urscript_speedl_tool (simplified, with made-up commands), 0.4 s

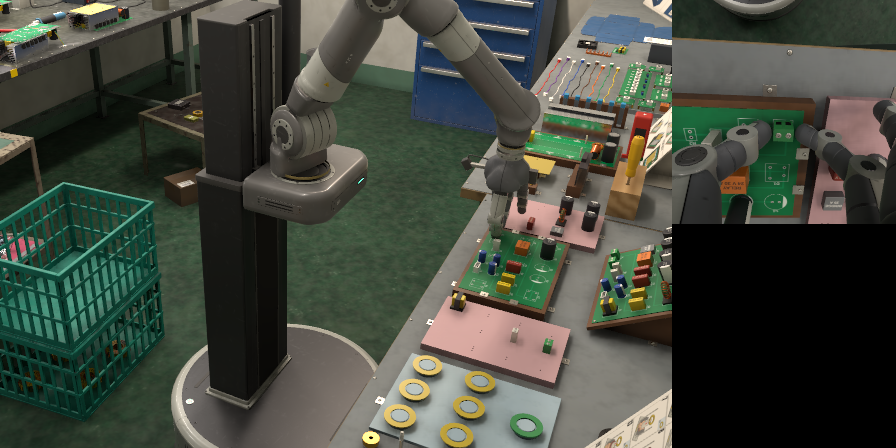R 401 834 1500, 1 100 3, 41 -3 91, 24, tips 0 -25 176, 30 95 176, 0 22 178, -30 102 174. Base. Camera 881, 2 49 87, 100 -3 0

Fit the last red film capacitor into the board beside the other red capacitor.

speedl(in_tool([-0.008, 0.012, -0.047, 0.00, 0.00, 0.00]), a=5)
rq_move(211)
set_thumb([0.000, 0.000, 0.000])
set_index([0.000, 0.057, -0.036])
set_middle([0.000, 0.003, 0.000])
set_ring([0.000, 0.046, -0.033])
set_base([0.000, 0.000, 0.000])
